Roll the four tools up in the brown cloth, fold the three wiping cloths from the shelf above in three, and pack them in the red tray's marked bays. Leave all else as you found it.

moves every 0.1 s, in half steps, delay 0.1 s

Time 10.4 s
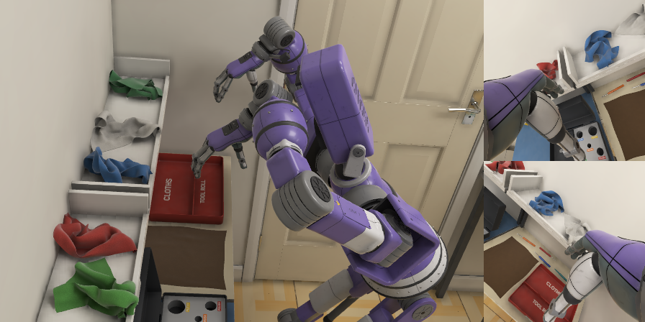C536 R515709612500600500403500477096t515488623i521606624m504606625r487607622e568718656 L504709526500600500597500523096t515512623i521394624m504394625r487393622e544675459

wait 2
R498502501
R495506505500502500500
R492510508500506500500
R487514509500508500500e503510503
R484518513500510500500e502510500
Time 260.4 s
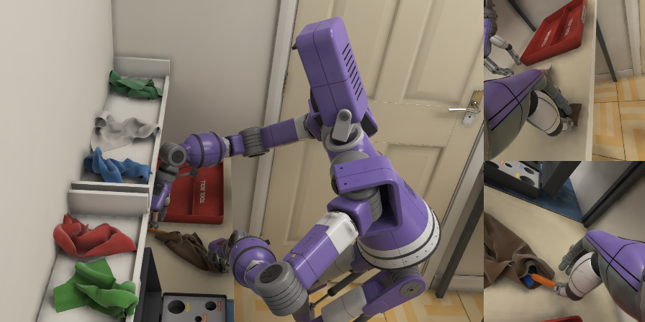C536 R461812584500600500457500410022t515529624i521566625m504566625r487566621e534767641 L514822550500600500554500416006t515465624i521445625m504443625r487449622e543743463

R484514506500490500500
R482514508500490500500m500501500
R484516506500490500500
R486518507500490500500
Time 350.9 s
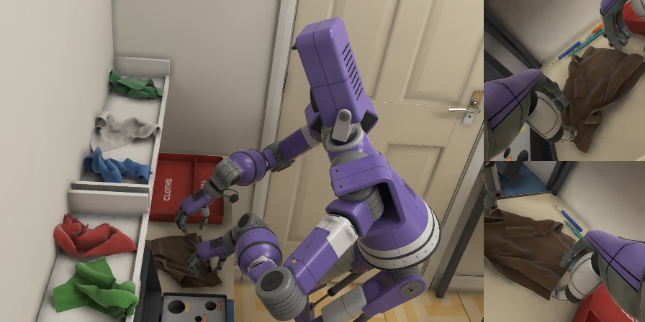C536 R489815581500600500405500470038t515521625i521573626m503573626r488574622e557785647 L503814539495600500600505499039t515480625i521426626m504426626r488426622e543751465

R500530498 L505534505500496500500e499518512
R500522498 L503526503
hold
L500506500
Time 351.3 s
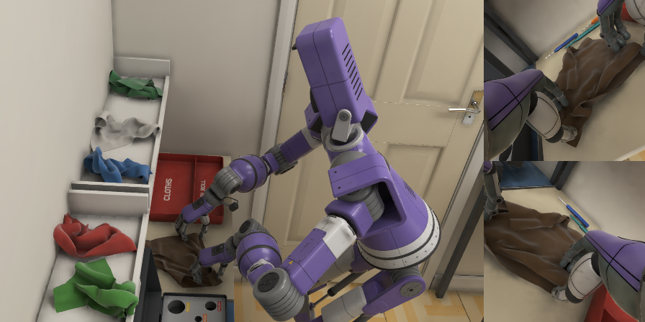C536 R489821581500600500405500470038t515521625i521573626m503573626r488574622e560786646 L504821540495600500600505502039t515480625i521426626m504426626r488426622e543755468

R500500500
hold
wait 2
R500502500
hold
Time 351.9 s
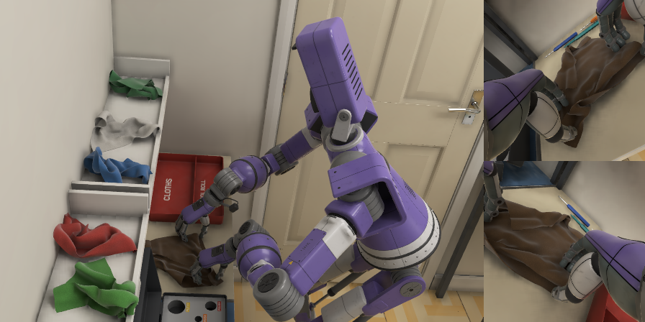C536 R490822581500600500405500470038t515521625i521573626m503573626r488574622e560786646 L504822540495600500600505502039t515480625i521426626m504426626r488426622e543755468

R500504500 L500502500t500501500
R500504500
R500504500
R500504500 L500502500
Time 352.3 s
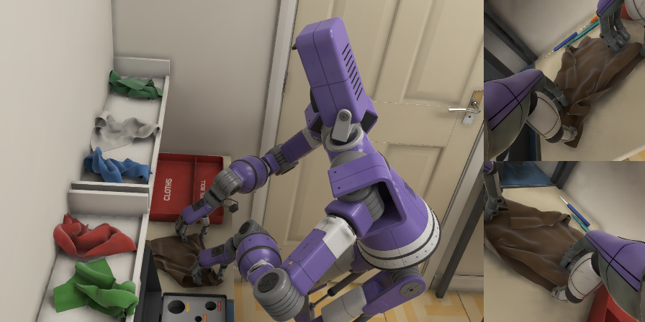C536 R490822581500600500405500470037t515521625i521573626m503573626r488574622e560786646 L504822540495600500600505502039t515480624i521426626m504426626r488426622e543755468

Rm501500500
hold
Rm501500500 Lt501501500
hold
Rt500504500i500496500m500497500r500496500 Lt500497500i500504500m500504500r500504500
Rt500506500i500494500m500495500r500495500 L502502500t500495500i500506500m500506500r500506500
Rr500494500 L504502499
